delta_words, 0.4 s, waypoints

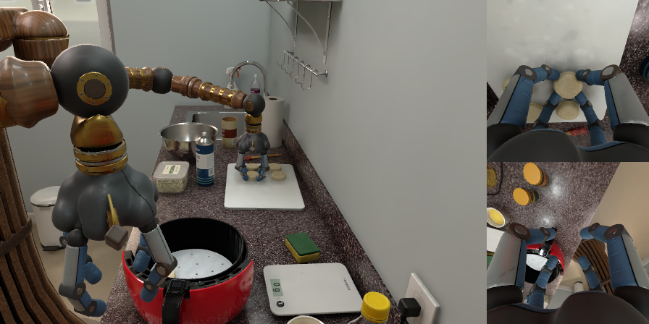R -168 368 420, 0 100 0, -93 0 36, 72, tips 0 -45 179, 46 0 179, 0 46 178, -46 0 179. L 47 628 1339, 0 100 0, -74 0 -67, 50, tips 0 35 178, 36 0 178, 0 -35 179, -35 0 178. Base. Camera 1567, 1 40 92, 100 -2 0

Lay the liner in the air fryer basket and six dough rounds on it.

R right 1 close 1t500500500i500500500m500500500r500500500 L left 4 up 81 near 17 close 2t500499500i499500500m500501500r501500500 B500500500
